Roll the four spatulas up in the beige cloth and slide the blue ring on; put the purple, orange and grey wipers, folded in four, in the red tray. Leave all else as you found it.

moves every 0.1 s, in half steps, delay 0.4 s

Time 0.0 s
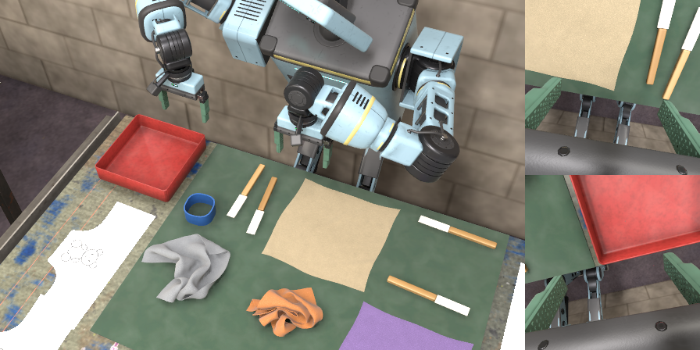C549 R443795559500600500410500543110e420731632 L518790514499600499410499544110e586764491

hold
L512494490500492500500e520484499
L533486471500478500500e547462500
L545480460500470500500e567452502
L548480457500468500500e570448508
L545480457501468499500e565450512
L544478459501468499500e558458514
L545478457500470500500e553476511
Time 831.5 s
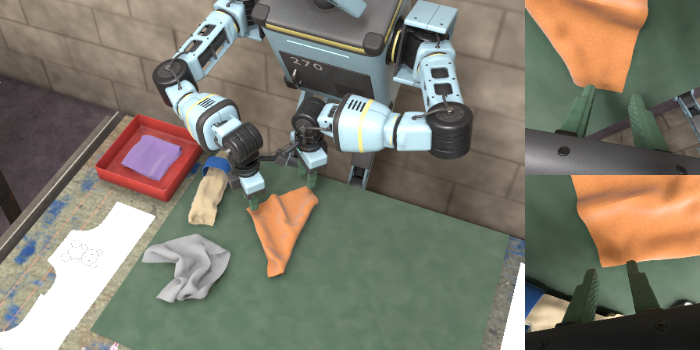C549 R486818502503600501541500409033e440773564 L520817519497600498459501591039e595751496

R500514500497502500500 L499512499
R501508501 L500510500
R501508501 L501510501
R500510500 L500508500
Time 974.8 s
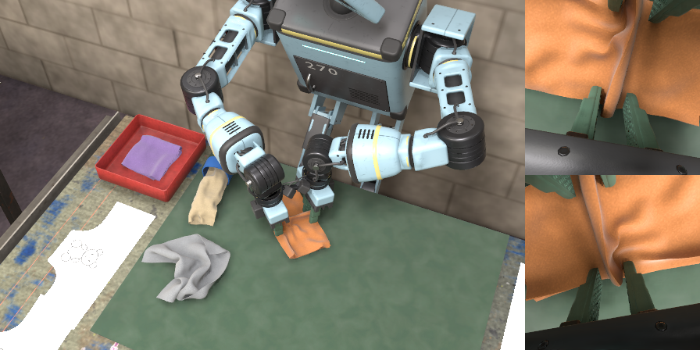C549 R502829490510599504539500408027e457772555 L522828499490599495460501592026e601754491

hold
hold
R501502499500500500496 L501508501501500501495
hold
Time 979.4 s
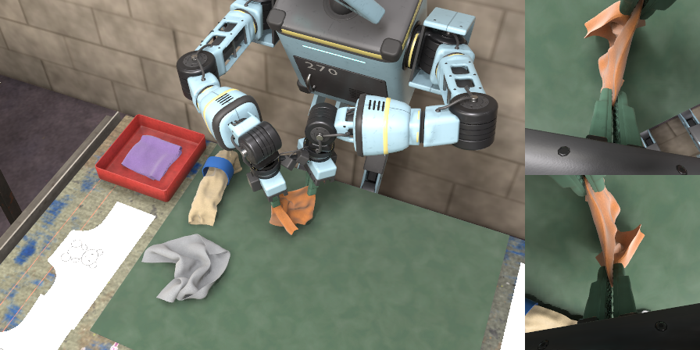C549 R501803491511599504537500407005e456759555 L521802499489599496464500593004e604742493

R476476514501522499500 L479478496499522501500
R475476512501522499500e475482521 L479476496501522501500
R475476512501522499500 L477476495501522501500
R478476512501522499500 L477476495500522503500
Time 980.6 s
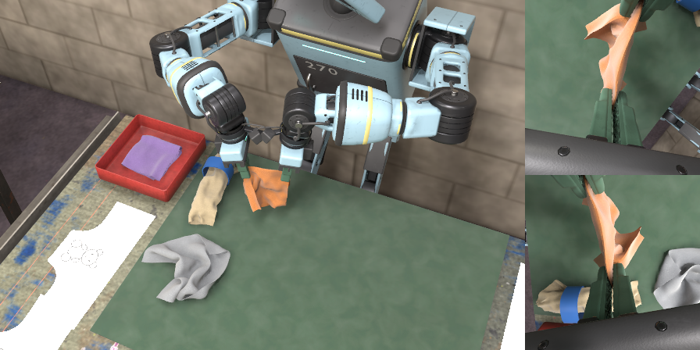C549 R484787499515599497487499401005e439752567 L506787497484599501512501599004e592739496

R460486525493518502500 L457488511492518503500
R458486524493518502500 L457488511492518503500
R460488523493518502500 L455486510493518504500e464492518
R463488522494518500500e476492540 L459486508494518503500e465490520
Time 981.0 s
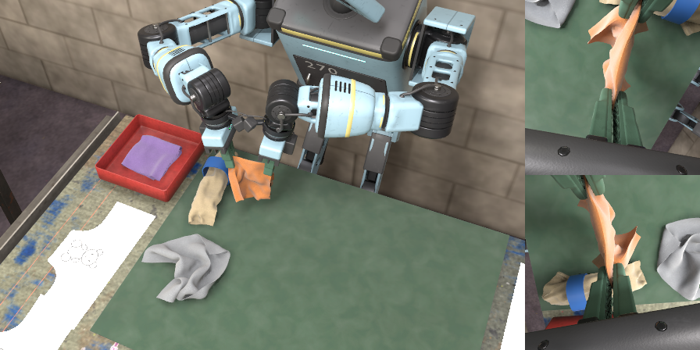C549 R476784505514598489474493404005e431751575 L496784499482598499526506596004e583738498

R478492515497510500500 L478492506496510502500
hold
L501500499
hold
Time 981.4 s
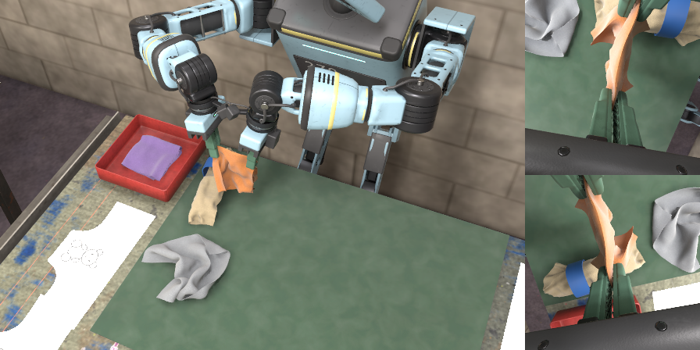C549 R468782509511598483462488408005e424751584 L487781502480598496538511592004e574737502

hold
hold
hold
hold
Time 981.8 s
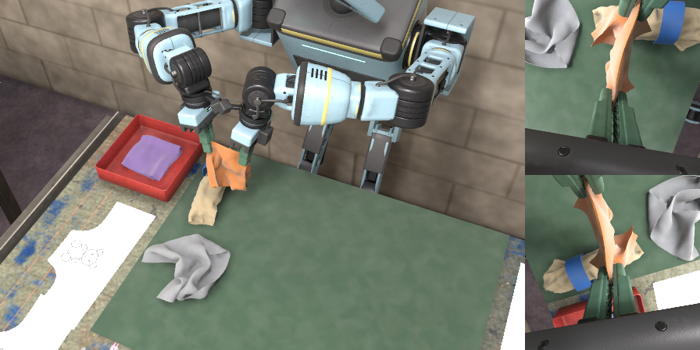C549 R464780512510597480457486411005e422750588 L483780503478598495543514589004e572736503

hold
hold
hold
hold
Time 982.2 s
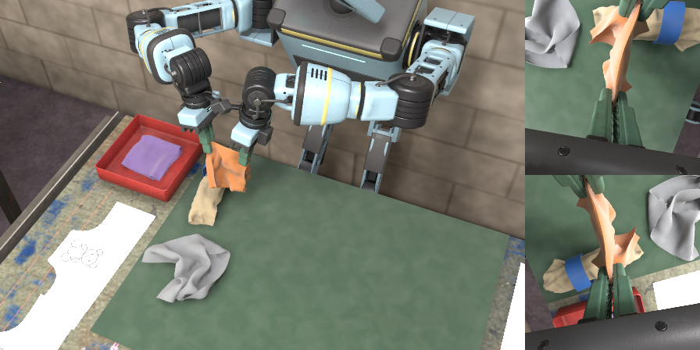C549 R464780512510597480457486411005e422750588 L483780503478598495543514589004e572736503

hold
hold
hold
hold
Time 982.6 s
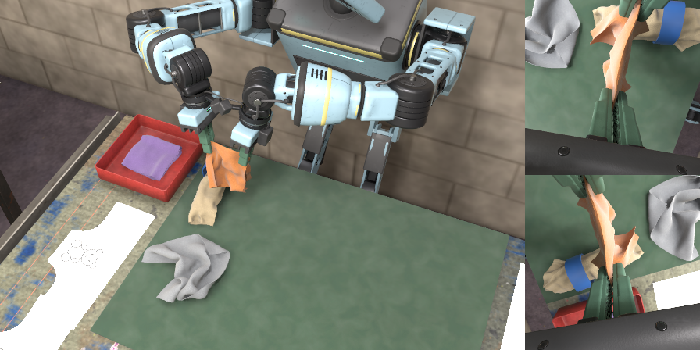C549 R464780512510598480457486411005e422750588 L483780503478598495543514589004e572736503

hold
hold
hold
hold
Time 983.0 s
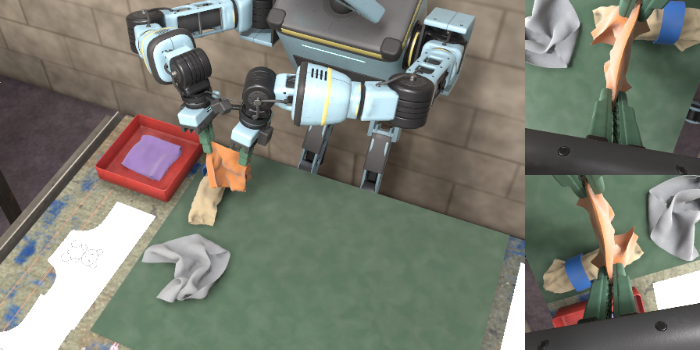C549 R464780512510598480457486411005e422750588 L483780503478598495543514589004e572736503

B500498500
B500495500
B500491500
B500486500
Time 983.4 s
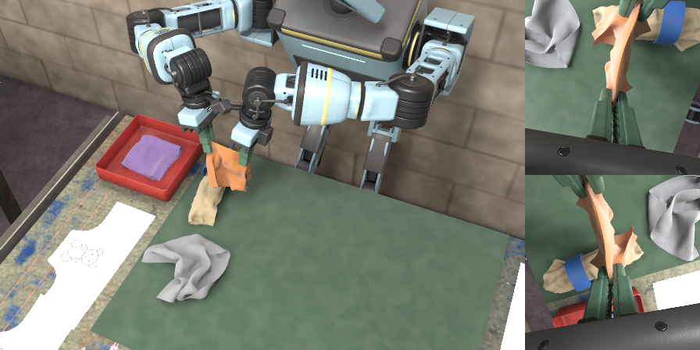C549 R464780512510598480457486411005e422750588 L483780503478598495543514589004e572736503

B500482500
B500478500
B500475500
B500472500
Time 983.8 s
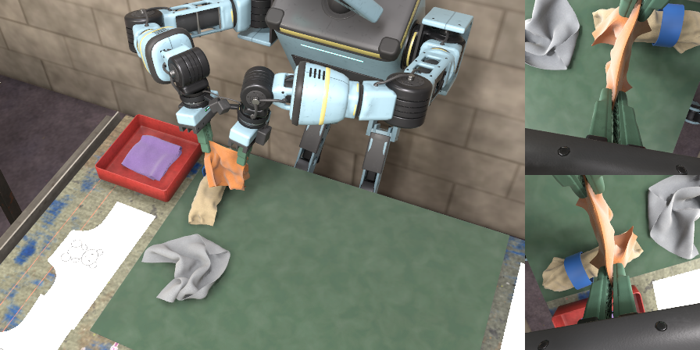C549 R462780513510598480457486411005e421750588 L482780503478597495543514589004e570736504

B500469500
B500467500
B500465500
B500464499
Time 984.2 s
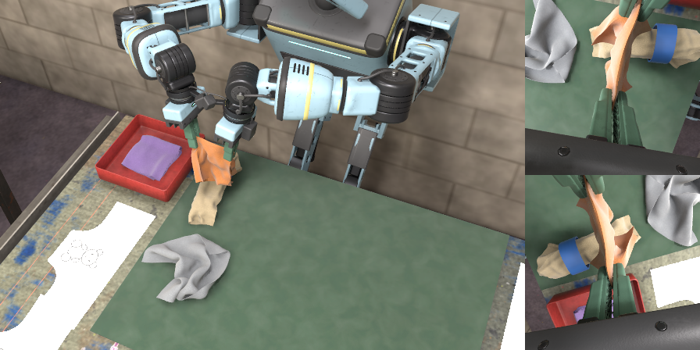C549 R454780517510598480457486411005e412750592 L473780508478598495543514589004e562736508

B500463499
B500463500
B500464500
B500464500
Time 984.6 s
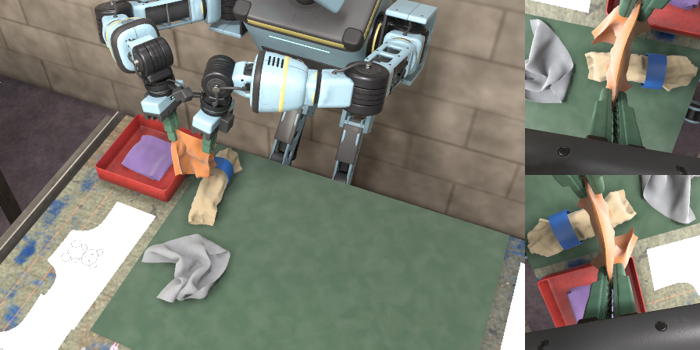C549 R440780523510598480457486411005e399750599 L460780514478598495543514589004e548736515

B500466500
B500468500
B500470500
B500473500
